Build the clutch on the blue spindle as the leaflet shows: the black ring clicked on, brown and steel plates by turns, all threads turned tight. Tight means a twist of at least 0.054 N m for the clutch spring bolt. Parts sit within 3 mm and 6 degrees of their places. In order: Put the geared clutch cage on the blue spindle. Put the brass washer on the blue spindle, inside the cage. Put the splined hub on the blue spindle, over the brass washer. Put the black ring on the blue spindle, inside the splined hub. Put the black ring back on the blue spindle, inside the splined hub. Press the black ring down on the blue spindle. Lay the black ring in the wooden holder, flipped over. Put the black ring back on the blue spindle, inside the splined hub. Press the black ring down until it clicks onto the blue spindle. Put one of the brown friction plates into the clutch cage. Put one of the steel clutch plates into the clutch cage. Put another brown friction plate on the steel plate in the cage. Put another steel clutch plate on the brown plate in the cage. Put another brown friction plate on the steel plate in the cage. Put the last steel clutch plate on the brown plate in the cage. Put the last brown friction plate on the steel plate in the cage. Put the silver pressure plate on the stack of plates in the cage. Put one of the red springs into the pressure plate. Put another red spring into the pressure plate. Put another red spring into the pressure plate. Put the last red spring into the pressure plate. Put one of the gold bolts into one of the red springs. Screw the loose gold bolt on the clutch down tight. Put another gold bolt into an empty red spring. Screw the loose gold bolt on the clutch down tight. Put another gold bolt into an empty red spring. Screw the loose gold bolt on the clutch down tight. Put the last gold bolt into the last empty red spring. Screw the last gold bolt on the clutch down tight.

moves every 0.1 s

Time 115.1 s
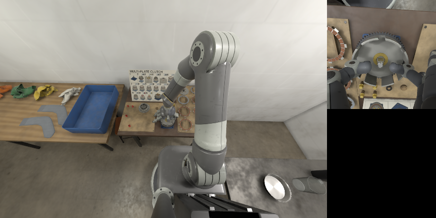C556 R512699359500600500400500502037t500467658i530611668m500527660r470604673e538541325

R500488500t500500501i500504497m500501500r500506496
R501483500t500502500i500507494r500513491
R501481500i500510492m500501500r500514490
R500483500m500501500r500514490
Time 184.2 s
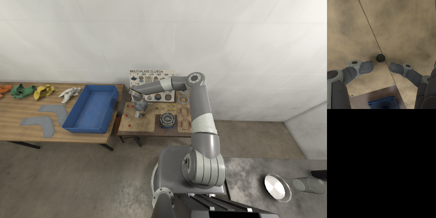C556 R459709380501600500545500589031t500472658i530623659m500526660r470622659e548603360

R501504499
hold
hold
R500506501
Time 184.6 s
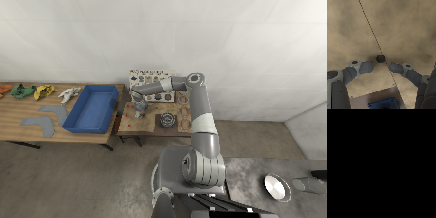C556 R459709380500600500545500589031t500472658i530623659m500526660r470622659e548603360

R500512501
R500514500
R500512500
R500509500
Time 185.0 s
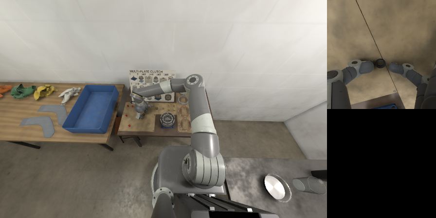C556 R459715380500600500545500589031t500472658i530623659m500526660r470622659e547606361

R500505500
hold
hold
Rt500505500i500502498m500495500r500502498
hold
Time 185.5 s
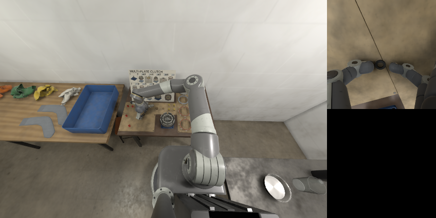C556 R459716380500600500545500589029t500473658i530623659m500525660r470622659e547607361

Rm500495500
Rt500503500m500495500r500503497
Rt500503500m500495500
Rm500495500
